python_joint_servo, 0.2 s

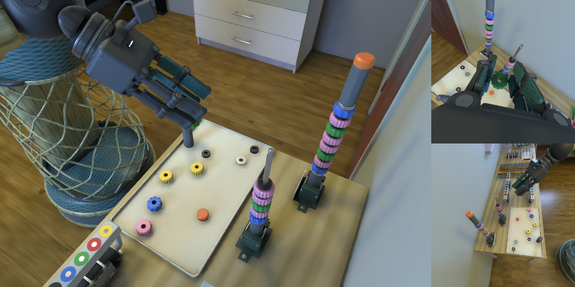R joints 95 63 98 119 67 59 41, 787 -230 360, 71 29 -64, 37 -93 0, 35. Torso joints 568. Camera 995 -513 663, -33 57 -75, 87 49 -2
arm.servo_j([1.661, 1.108, 1.703, 2.084, 1.174, 1.027, 0.717])
arm.gripper.move(0.035)
torso.move(0.568)

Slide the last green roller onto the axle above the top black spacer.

arm.servo_j([1.678, 1.073, 1.700, 1.961, 1.241, 1.000, 0.608])
arm.gripper.move(0.026)
torso.move(0.563)
